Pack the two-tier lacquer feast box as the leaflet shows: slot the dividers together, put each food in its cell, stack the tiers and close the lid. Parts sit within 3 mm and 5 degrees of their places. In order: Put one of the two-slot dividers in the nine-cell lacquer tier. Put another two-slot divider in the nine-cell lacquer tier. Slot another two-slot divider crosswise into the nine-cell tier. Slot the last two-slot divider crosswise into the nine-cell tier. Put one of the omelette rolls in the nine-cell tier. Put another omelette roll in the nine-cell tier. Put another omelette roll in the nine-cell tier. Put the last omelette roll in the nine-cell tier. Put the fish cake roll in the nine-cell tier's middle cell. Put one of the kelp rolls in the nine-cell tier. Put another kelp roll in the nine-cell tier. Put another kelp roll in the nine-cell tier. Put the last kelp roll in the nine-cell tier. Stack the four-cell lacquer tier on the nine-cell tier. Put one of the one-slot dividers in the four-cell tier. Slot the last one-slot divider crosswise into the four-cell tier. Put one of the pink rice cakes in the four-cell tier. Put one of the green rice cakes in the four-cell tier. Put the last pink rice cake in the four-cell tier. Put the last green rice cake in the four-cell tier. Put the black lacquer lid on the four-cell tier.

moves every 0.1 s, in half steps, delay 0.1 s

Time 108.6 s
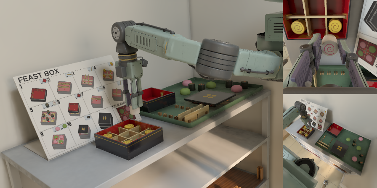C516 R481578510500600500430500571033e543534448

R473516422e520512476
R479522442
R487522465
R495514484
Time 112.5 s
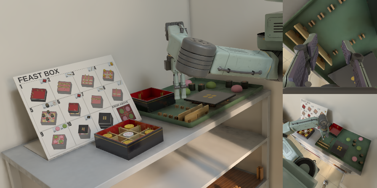C516 R529585555499600502488498599046e531534464

R573500584502526500500
R573500584502526500500
R573500584502526500500e476486604
R573500584502526498500e482486604
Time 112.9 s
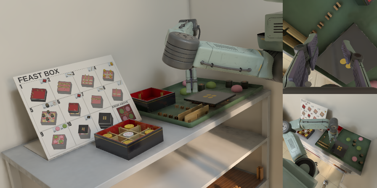C516 R544585573500600502507498600046e523531484

R573498584502526498500e489490607
R575498584504528498500e495496609
R573500584504528500500e503494610
R573500584502526500500e509494612
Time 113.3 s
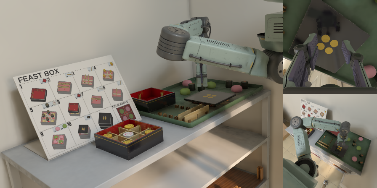C516 R559585591501600503526497596046e521529507

R573498586502526500500e517496613
R573498584502526500500e523502608
R573498582502526500500e531502606
R571502582502526500500e534506600
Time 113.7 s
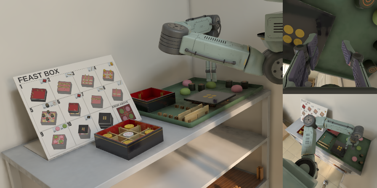C516 R575584609502600503544496590046e524528531

R571504584504526498500e542506597
R573508584504526498500e546512595
R567512577502524500500e547512584
R555520564502522500500e542516569
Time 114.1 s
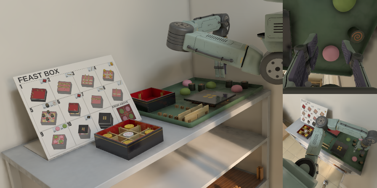C516 R590585626503600503560495580046e533529552

R540530547502516500500e530520548
R520532526502510500500e514520527
R507528509e501516508
R500516500e496508498
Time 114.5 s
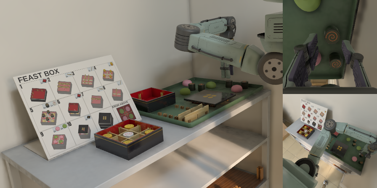C516 R599590636503600503570495572046e540533564

R498508498
hold
hold
hold
